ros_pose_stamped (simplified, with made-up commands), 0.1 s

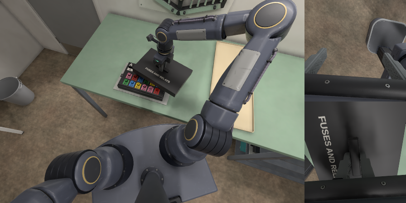R 465 -188 143, 0 0 -100, 63 -77 0, 17. L 172 460 357, 0 0 -100, 10 -99 0, 110. Base. Head -15 66. Camera 29 -15 745, 39 -10 -91, -26 -97 0
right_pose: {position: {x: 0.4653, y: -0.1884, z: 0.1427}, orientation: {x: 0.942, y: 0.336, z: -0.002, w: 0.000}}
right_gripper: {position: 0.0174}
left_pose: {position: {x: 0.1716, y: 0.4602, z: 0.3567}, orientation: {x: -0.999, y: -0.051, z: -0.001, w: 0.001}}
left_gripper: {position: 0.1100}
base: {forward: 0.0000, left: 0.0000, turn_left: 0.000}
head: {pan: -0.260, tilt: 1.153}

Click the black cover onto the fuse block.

right_pose: {position: {x: 0.4748, y: -0.1350, z: 0.1424}, orientation: {x: 0.912, y: 0.410, z: 0.000, w: -0.004}}
right_gripper: {position: 0.0000}
left_pose: {position: {x: 0.1715, y: 0.4602, z: 0.3564}, orientation: {x: -0.999, y: -0.051, z: 0.000, w: 0.001}}
base: {forward: 0.0001, left: -0.0002, turn_left: 0.000}
